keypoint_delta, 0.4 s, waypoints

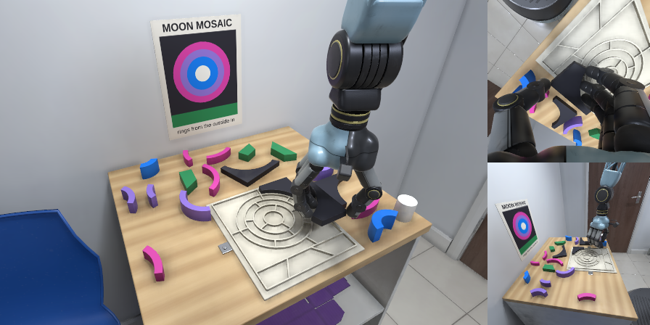R 167 389 447, -2 100 1, -96 -2 29, 54, tips 0 -46 176, 30 37 178, 0 31 178, -30 38 178. Base. Camera 470, 0 55 84, 100 1 0

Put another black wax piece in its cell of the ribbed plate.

R503520501488499504516501496t500511498i500494499m500492498r500494499 B500500500
